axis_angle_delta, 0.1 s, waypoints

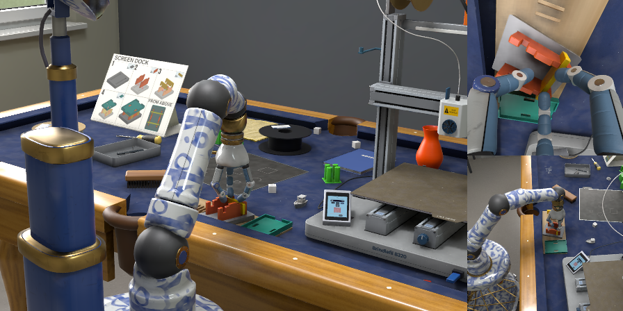R 490 271 69, 0 0 -100, 100 -9 0, 33, tips 0 -25 146, 21 11 145, -22 11 145. Base. Camera -801 -1188 794, 63 71 -30, 75 -66 1

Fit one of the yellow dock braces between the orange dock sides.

position: 0.0 0.0 -0.8; rotation: 0.69 0.72 0.03 0.9; gripper: 3.7; thumb: 0.0 0.0 0.1; index: 0.3 0.4 0.3; middle: -0.1 0.3 0.3
base: 0.1 -0.1 0.0
